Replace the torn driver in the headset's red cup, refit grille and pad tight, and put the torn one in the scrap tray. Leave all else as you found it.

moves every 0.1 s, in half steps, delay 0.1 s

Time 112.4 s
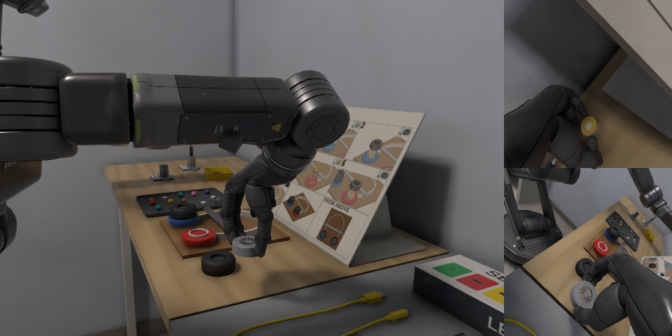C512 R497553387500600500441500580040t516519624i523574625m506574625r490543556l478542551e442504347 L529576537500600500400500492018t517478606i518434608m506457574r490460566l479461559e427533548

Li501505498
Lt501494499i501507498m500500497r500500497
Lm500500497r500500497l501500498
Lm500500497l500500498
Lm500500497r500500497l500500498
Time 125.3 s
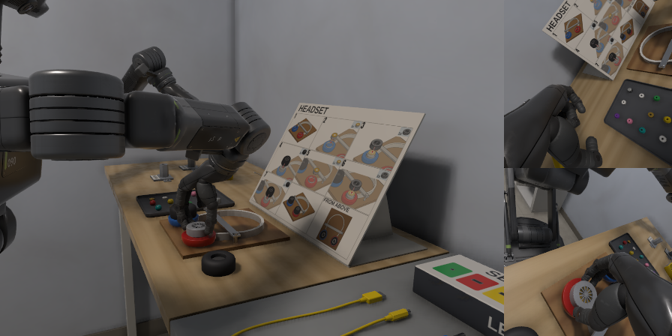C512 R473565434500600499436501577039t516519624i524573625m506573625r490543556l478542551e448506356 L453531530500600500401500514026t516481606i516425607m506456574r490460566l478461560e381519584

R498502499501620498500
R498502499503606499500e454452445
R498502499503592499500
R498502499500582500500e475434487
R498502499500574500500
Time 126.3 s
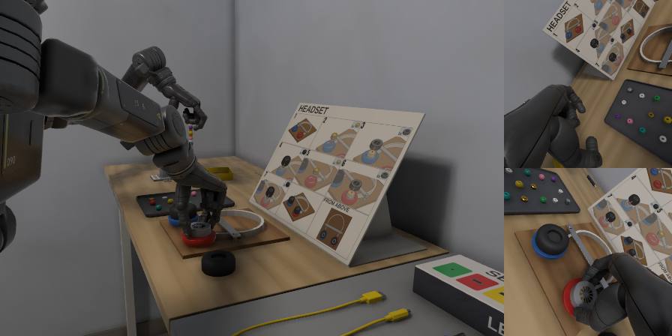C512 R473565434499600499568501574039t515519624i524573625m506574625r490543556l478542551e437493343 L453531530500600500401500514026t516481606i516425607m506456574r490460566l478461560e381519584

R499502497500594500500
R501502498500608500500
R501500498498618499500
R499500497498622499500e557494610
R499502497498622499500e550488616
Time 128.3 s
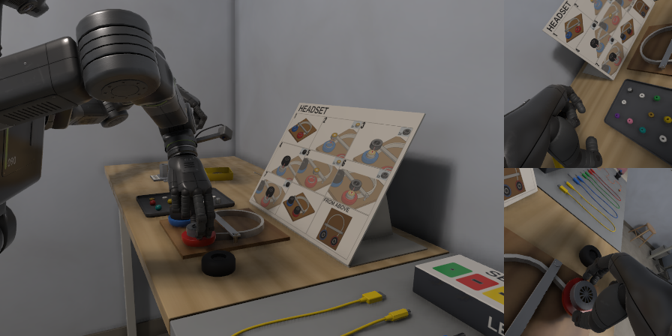C512 R473566434500600500541500409051t515513625i523579625m506579625r490540563l479540556e454489386 L453531530500600500401500514026t516481606i516425607m506456574r490460566l478461560e381519584

R499498497500402500500r500500502
R497498497500382500500r500500502e480484421
R499498497500378500500l500500502e473486407
R499498497502380501500r500500501
R498498499502378501500e456502389
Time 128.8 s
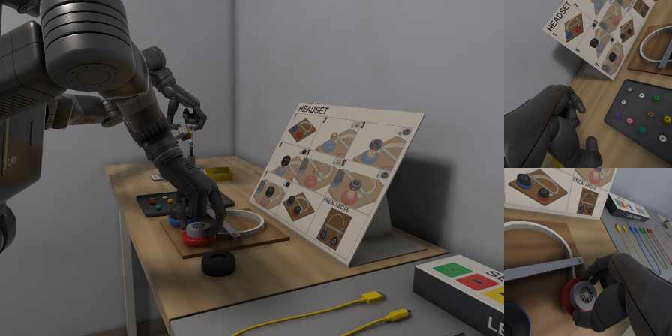C512 R473565434499600500598501478050t515514625i523579625m506579625r490540565l478540559e448485367 L453531530500600500401500514026t516481606i516425607m506456574r490460566l478461560e381519584

R496498498502380501500l501499501
R498496499501384498500e450508404
R499496497503400499500e457500433
R501498498502412501500e468482464
R501498498502422501500
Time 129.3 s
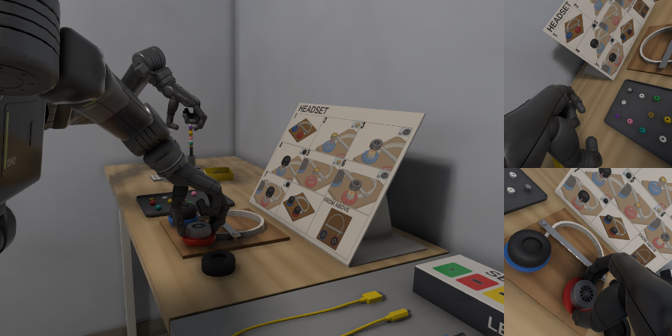C512 R473566434499600499572501569050t515514625i523579625m506579625r490540566l479539560e438485348 L453531530500600500401500514026t516481606i516425607m506456574r490460566l478461560e381519584

R501498498502430501500
R501498498501438498500e497514488
R501496498501442498500
R501498498500440500500
R499498497500432500500
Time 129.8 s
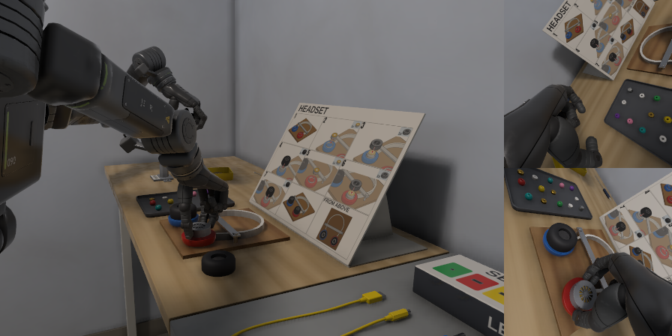C512 R473565434500600499533501594050t515514625i523579625m506579625r490540566l479539560e437489345 L453531530500600500401500514026t516481606i516425607m506456574r490460566l478461560e381519584

R496498498500426500500
R496498500502418501500
R497498501502404501500e537550536
R497498501502390501500
R498496499500382500500e554528582
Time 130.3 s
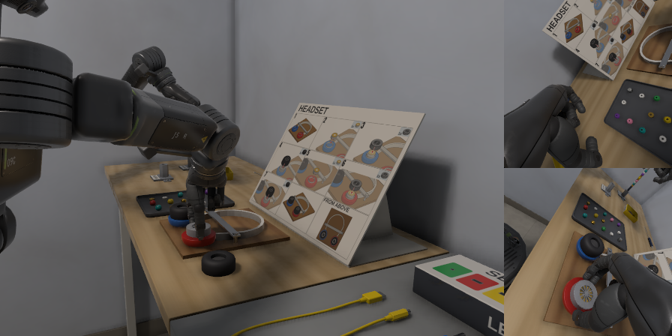C512 R473565434500600500451500587050t515514625i523579625m506579625r490540566l479539560e445503350 L453531530500600500401500514026t516481606i516425607m506456574r490460566l478461560e381519584

R498498499500378500500
R498498499501376498500e546506601
R498498499500378500500
R499498497498380499500e530496600
R499500497498384499500t500503500i500497500m500497500
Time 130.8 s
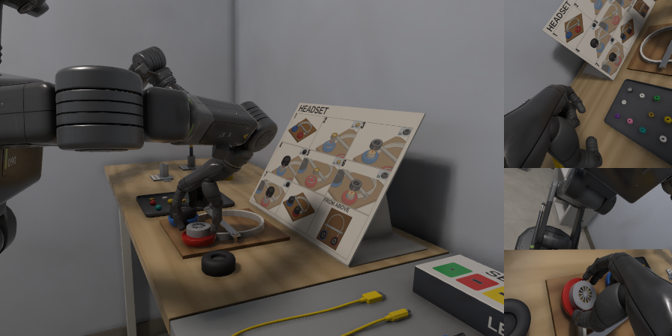C512 R473565434499600501401499513050t515514625i523579625m506579625r490540566l479539560e455506373 L453531530500600500401500514026t516481606i516425607m506456574r490460566l478461560e381519584

R499498497499420497500t500505500i500495500m500495500
R499498497t500505500
R500498496499492497500t500500499i500495500m500495500
Rt500499500i501500500m500495500
R499498497498500499500t501512498i500494499m500495499r500500499l500500499
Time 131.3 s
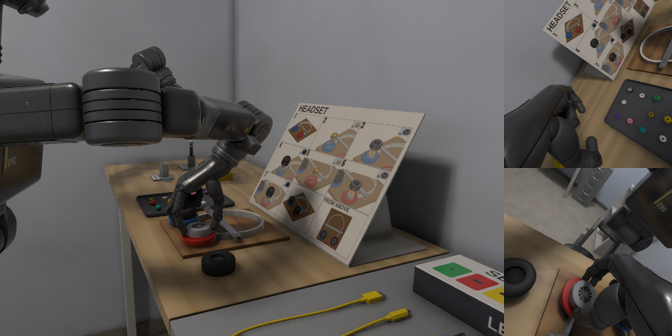C512 R473565434500600501403500477044t515515624i524575626m506574626r490540566l479539560e456505380 L453531530500600500401500514026t516481606i516425607m506456574r490460566l478461560e381519584

Rt502527495i499489498m500490497r500500497l500500497
Rt503536489i498483496m500485494
R499498497500524500500t503534490r500500497e496496485
R497498497501568498500t504535489i498482496m500483494r500500497l501501498
R497498497501606498500l501501498e481502422
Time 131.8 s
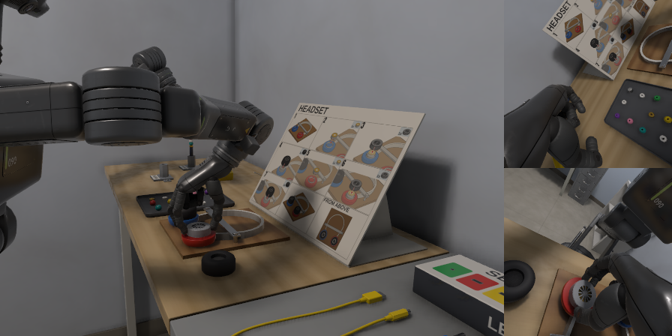C512 R473565434500600500400500496040t515519624i524574625m506574625r490540562l479539556e456505377 L453531530500600500401500514026t516481606i516425607m506456574r490460566l478461560e381519584

R497500497500622500500r500500497l501501498e473500407
R497500497500622500500r500500497l500500498
R497500497500622500500e456490400
R497500497502622501500r500501497l500500498
R497500497502622501500e446472413
